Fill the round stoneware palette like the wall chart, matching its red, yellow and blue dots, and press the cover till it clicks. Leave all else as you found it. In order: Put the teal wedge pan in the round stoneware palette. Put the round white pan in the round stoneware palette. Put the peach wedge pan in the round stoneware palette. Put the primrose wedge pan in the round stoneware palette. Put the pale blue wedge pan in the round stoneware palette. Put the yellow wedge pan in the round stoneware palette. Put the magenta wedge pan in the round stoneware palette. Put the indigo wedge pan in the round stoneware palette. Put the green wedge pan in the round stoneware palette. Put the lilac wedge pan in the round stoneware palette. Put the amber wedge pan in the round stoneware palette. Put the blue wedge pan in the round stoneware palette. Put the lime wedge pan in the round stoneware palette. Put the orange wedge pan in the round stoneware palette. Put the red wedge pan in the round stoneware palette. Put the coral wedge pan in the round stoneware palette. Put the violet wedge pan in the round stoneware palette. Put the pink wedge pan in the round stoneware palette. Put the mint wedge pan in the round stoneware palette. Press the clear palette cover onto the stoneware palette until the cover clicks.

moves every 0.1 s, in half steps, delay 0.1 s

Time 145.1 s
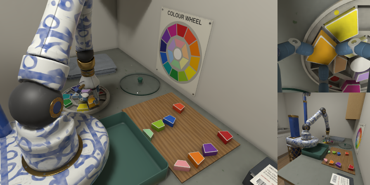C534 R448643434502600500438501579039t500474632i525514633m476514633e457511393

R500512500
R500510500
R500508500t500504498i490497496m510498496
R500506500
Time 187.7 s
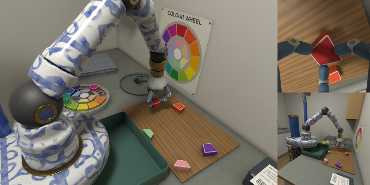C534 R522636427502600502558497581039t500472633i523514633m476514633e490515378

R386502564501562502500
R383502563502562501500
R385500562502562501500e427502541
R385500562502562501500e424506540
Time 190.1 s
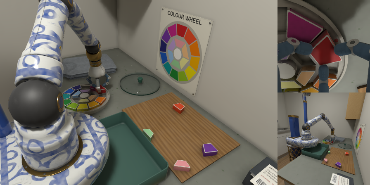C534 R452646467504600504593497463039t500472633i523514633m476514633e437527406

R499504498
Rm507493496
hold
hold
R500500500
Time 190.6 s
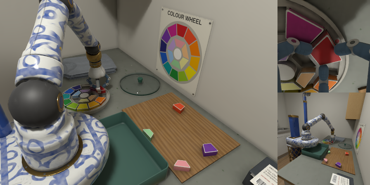C534 R452646467504600504593497463039t500472633i523514633m476514633e437527407

R500502500
R500502500
Rt500505498i497498499m506494497
Rt500502499i499499499m502498499
R500496500t500499500i501500500m499500500
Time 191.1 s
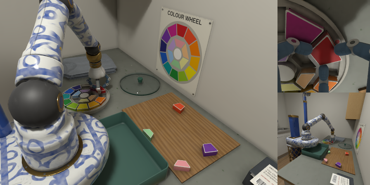C534 R452647467504600504593497463039t500472633i523514633m476514633e437528407

R500486500t500498500i501501500m499501500
R504474499t500497500i502501500m498501500
R517472495498496501500t500497500i504502500m497502500
R536474487498490501500
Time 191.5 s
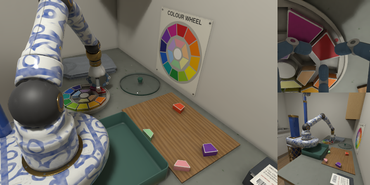C534 R452644467504600505593498463042t500470633i524514633m475514633e437526406

R571476479498480501500
R603478469498472501500
R624486460498468501500
R626494460498468501500
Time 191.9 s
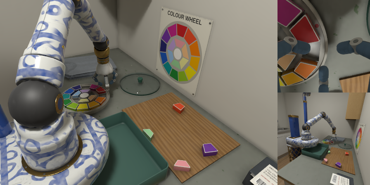C534 R462640463504600504596497473047t500468632i527515633m473516633e446521403

R626498460498466499500
R626498460498466499500
R626498460498466501500
R626500460498468501500
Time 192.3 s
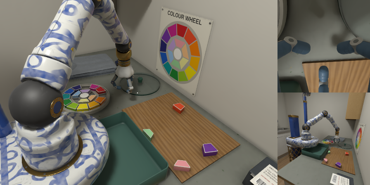C534 R492638454503600503600497500047t500468632i527516633m472516633e464520398

R624500462498468501500
R624500462498466501500
R628498459498466499500
R626500460498466499500
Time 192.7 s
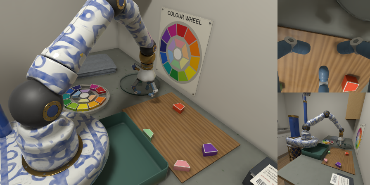C534 R518638445501600502597498525047t500468632i527516633m472516633e481523393

R624500460498468501500
R622502461498468501500
R605512466500472500500
R584522475500476500500
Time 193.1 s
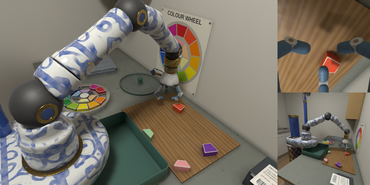C534 R545638436500600500588500547047t500468632i527516633m472516633e497532387

R559524482499484498500
R534518490499492498500
R513508496
R504504499
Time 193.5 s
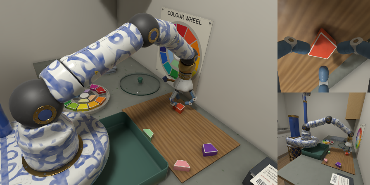C534 R558643432500600500582500558047t500468632i527516633m472516633e504541384

hold
hold
R498510501
R500522500
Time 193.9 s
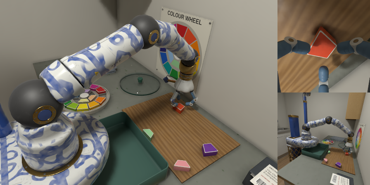C534 R558643432500600500582500558047t500468632i527516633m472516633e504542384

R500524500
R500516500t500502500i497498500m502499500
R500508500t500504500i495497500m504498500
R500504500m505497500
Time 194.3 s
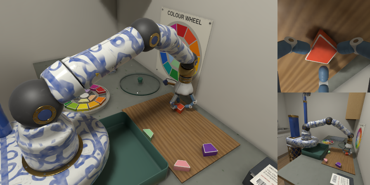C534 R558648432500600500582500558047t500469632i527515633m473516633e505544385

Ri495497500m505497500
Ri499500500m502499500
Rt500503499i496498498m503499498
Rt500505498i494497496m505497496
Rm505497497
hold
R500496500i494496497m506497497
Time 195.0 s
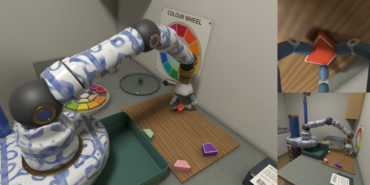C534 R558648432500600500582500558039t500472632i523514633m476514633e505545385

R500490500
R500478500
R499468498
R499460498
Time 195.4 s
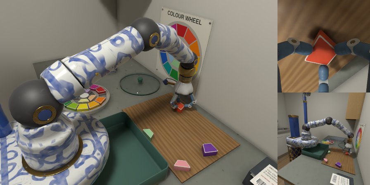C534 R558646432501600500582500558039t500472633i524513633m476514633e505543385

R500462500
R500476500t500505498i493496496m507497497
R500490500i492496496m508496496
Rt500506498
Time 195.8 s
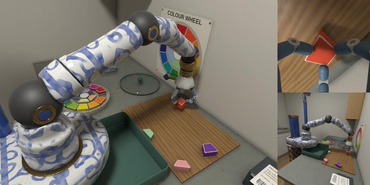C534 R558639432501600500582499558039t500472633i524513633m476514633e504539384

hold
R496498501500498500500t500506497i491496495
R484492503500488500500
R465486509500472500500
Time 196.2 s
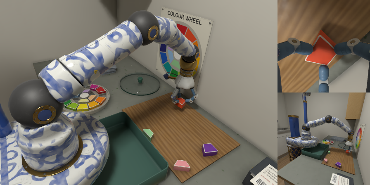C534 R558639432501600500581500558039t500472633i524513633m476514633e504539384

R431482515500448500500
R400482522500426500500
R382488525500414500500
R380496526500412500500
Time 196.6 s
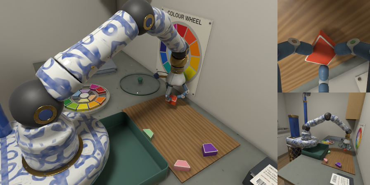C534 R545636435501600500556499583039t500473633i524513633m475514633e498530383

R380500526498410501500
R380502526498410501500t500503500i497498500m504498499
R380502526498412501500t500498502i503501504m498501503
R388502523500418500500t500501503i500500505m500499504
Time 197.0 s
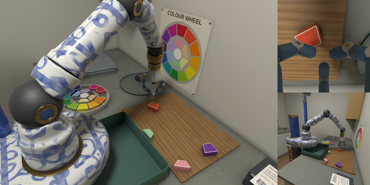C534 R520636441501600500494500600023t500478630i515509628m483510629e491522384

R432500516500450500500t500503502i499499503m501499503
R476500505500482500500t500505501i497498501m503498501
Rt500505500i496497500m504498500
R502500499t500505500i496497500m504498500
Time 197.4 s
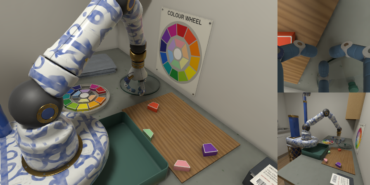C534 R504636444502600501456500590021t500481633i515509633m484509633e486519385

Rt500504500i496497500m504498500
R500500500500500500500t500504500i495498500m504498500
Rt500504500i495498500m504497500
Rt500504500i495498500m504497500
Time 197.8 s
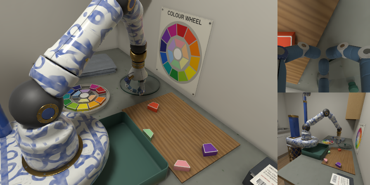C534 R505636444502600501456500590010t500486633i511506633m488507633e487519385

Rt500505500i495497500m504497500
Rt500502500i498499500m502499500
R505498496500506500500t500493500i508504500m494504500
R512496492500516500500t500487500i513507499m489507499
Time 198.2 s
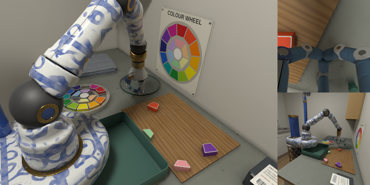C534 R505636444502600501456500590001t500491633i506504634m492504633e486519385

R525494486500536500500t500483500i517510499m485509499
R540494480501558502500t500484500i516509500m485509500
R551500476501570502500
R553508474501572502500
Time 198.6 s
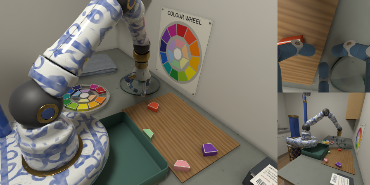C534 R509635441501600501480500598034t500474633i521512632m479512632e487518384

R551518474500570500500
R547526477500566500500
R540528480500556500500
R532526482500546500500
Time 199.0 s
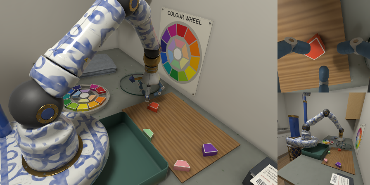C534 R520638436501600500530499595047t500468633i527516633m473516633e489521384

R524520489500534500500
R517514493500522500500
R509508495500512500500
hold
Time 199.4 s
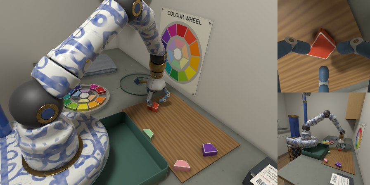C534 R525643433500600500554500584047t500469633i527516633m473516633e491524385

hold
R500502500
R500512500
R500522500
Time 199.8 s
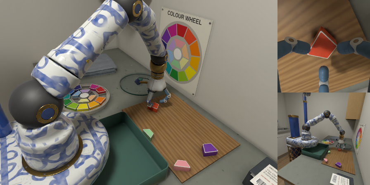C534 R526644433500600500556500583047t500469633i527516633m473516633e491524386

R500522500
R500514500t500502500i497498500m502499500
R500508500t500504500i495497500m504497500
R500506500
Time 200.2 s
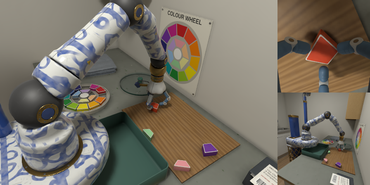C534 R526648433500600500556500583046t500469633i527515633m473516633e492527387

Rt500503500i495497500m504497500
Ri499499499m501500499
Rt500504499i496498498m504498498
Rt500505498i495497497m505498497
hold
R500500500t500504498
R500496500i494497497m506497497
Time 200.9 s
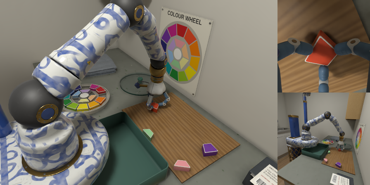C534 R526648433500600500556500583039t500472633i524514633m475514632e492527387

R500490500t500505498i493496496
R500478500t500504498i494497497
R500468500
R500460500
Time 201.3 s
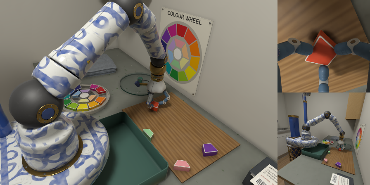C534 R526646433500600500556500583039t500473633i524513633m475514632e492526386

R499460498i493497496
R500474500t500505498i492496496m507496497
Rm508496496
hold
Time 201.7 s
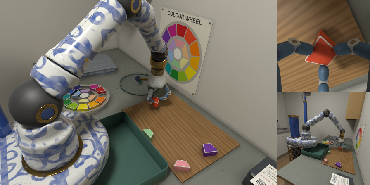C534 R526639433500600500556500583039t500473633i524513633m475514633e490522384

hold
R494496500500494500500i491496496
R486492502500486500500
R471486509500474500500
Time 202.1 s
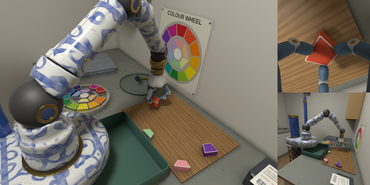C534 R525639433500600500553500585039t500473633i524513633m475514633e490521384

R458482513500462500500
R441486518500444500500
R425490523500430500500
R416496525500420500500
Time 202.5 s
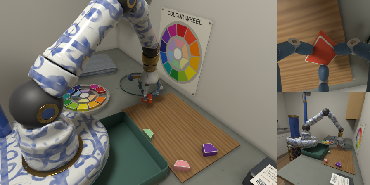C534 R515636436501600500523500597039t500473633i524513633m475514633e487518384

R410500527499414498500
R408502528499412498500
R406502528500412500500
R406502528500412500500
